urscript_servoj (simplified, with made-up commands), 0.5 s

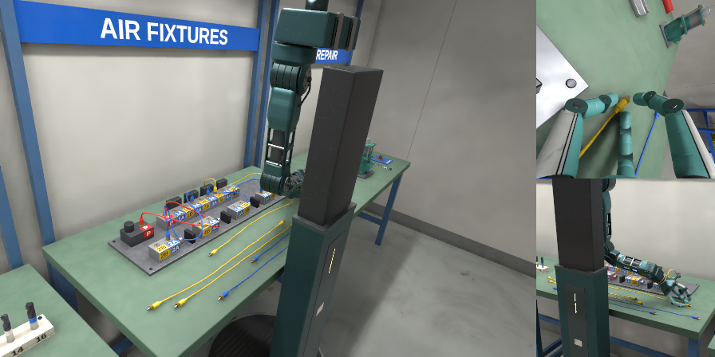R joints 81 -7 86 39 -48 35, 180 -416 23, -1 -83 -56, -87 -26 41, 27, tips 0 -22 153, 19 11 152, -19 11 153. Torso joints 792. Base. Camera -463 875 730, 50 -76 -41, -80 -59 12
servoj([1.4051, -0.1176, 1.5026, 0.6822, -0.8351, 0.6062])
rq_move(209)
set_thumb([0.000, -0.022, 0.153])
set_index([0.019, 0.011, 0.152])
set_middle([-0.019, 0.011, 0.153])
set_torso([0.792])
set_base([0.000, 0.000, 0.0000])

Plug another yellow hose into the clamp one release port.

servoj([1.4077, -0.1025, 1.4644, 0.6963, -0.8207, 0.5839])
rq_move(232)
set_thumb([0.000, -0.013, 0.152])
set_index([0.014, 0.008, 0.152])
set_middle([-0.012, 0.007, 0.153])
set_base([0.000, 0.000, 0.0003])
